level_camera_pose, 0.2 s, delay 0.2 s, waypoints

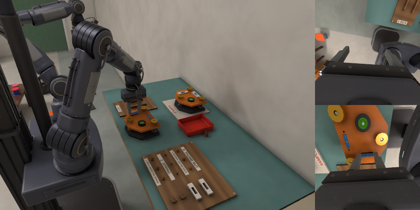R -102 587 861, 0 100 0, -89 0 -45, 39. L -398 387 1140, 0 100 0, 49 0 -87, 110. Base. Camera 663, 1 54 84, 100 -2 0
R475647465500600500411500455039 L401597535500600500549500413110 B500500500

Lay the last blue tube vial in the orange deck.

R475648465506600503411507455036 L401597535500600500548500412110
